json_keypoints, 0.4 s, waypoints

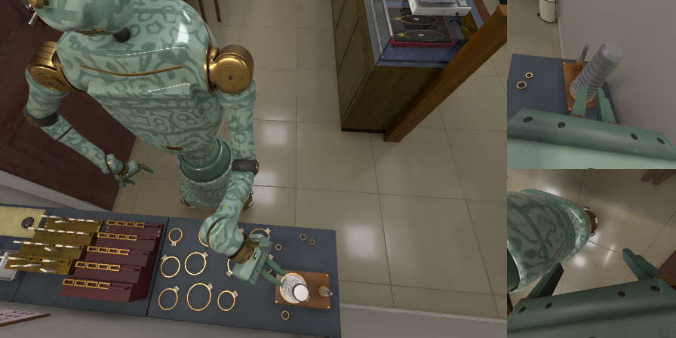R 127 -320 546, -10 23 -97, 48 -84 -25, 110. L 556 379 977, 44 71 -55, 90 -39 21, 16. Base. Camera 539 338 1650, -40 -6 -92, -6 100 -4
{"right": {"points": [138.5, -347.8, 662.0, 95.6, -265.3, 562.1, 157.9, -374.6, 529.6]}, "left": {"points": [503.7, 293.8, 1042.8, 572.7, 372.4, 981.1, 540.1, 386.6, 973.5]}, "base": [0.0, 0.0, 0.000]}

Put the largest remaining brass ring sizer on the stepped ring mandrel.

{"right": {"points": [138.5, -347.7, 662.0, 95.6, -265.2, 562.2, 157.9, -374.5, 529.6]}, "left": {"points": [594.7, 269.0, 979.4, 658.2, 348.2, 912.8, 624.8, 359.5, 904.2]}, "base": [-0.1, 0.1, 0.000]}
